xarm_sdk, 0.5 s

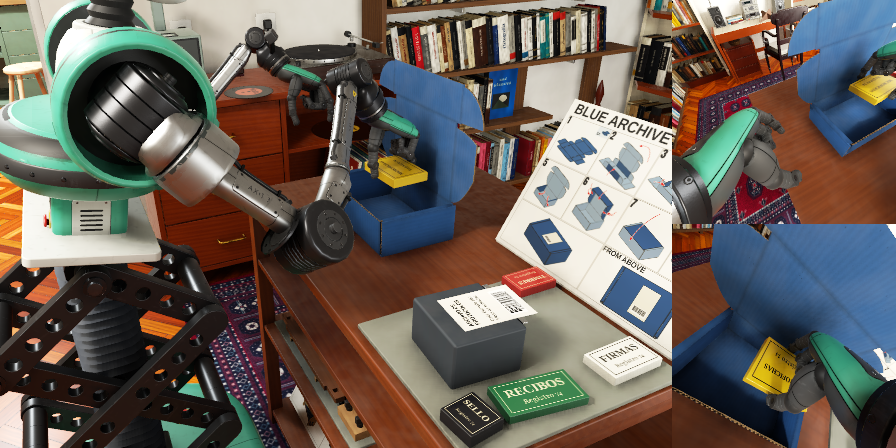R 549 -17 859, -1 -1 -100, 100 5 -1, 48, tips 15 7 124, 15 95 126, 6 45 62, -10 42 56, -22 42 51. L 502 274 891, -8 -46 -88, -99 15 1, 44, tips 15 -6 124, 15 -87 126, 6 -43 74, -10 -40 66, -21 -39 60. Base. Camera -4 -962 1298, 37 81 -46, 91 -42 -2
right.set_servo_cartesian([549.0, -16.7, 858.7, -179.3, 0.6, 92.7])
right.set_gripper_position(423)
right.move_thumb(15.2, 7.1, 124.4)
right.move_index(14.7, 94.6, 126.4)
right.move_middle(6.2, 45.2, 62.2)
right.move_ring(-9.9, 42.0, 56.1)
right.move_little(-21.7, 41.8, 50.7)
left.set_servo_cartesian([502.2, 273.9, 890.5, 179.6, -28.1, -98.7])
left.set_gripper_position(389)
left.move_thumb(15.3, -6.4, 124.1)
left.move_index(15.3, -87.2, 125.6)
left.move_middle(6.1, -43.4, 74.4)
left.move_ring(-9.8, -40.0, 66.3)
left.move_little(-21.4, -38.9, 59.6)
base.move(0.0, 0.0, 0.0)

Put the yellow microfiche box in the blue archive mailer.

right.set_servo_cartesian([549.4, 46.6, 780.1, -179.5, 0.2, 89.5])
right.set_gripper_position(289)
right.move_thumb(16.4, 33.8, 120.6)
right.move_index(15.9, 69.9, 127.5)
right.move_middle(6.3, 44.4, 62.7)
right.move_ring(-10.4, 41.5, 56.8)
right.move_little(-21.2, 41.4, 50.9)
left.set_servo_cartesian([502.1, 274.0, 890.6, 179.6, -28.1, -98.7])
left.set_gripper_position(383)
left.move_thumb(14.6, -7.1, 124.2)
left.move_index(15.2, -87.8, 125.2)
left.move_middle(6.1, -43.5, 74.3)
left.move_ring(-9.9, -40.0, 65.4)
left.move_little(-21.2, -38.9, 59.7)
